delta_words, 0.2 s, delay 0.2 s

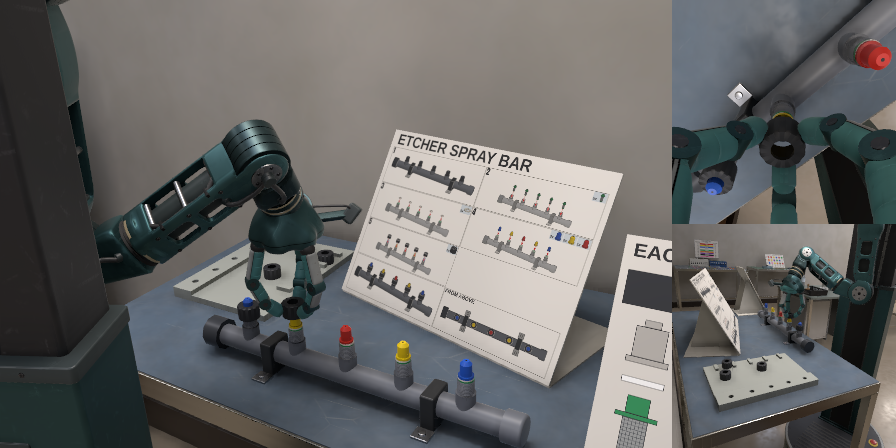R -86 439 822, 0 100 0, -28 0 -96, 26, tips 0 -22 152, 17 10 152, -18 11 152. Base. Camera 556, -2 37 93, 100 6 0

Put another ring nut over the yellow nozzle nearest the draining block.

R down 20 tipaway 0 close 15t500510496i486492493m514492493 B500500500
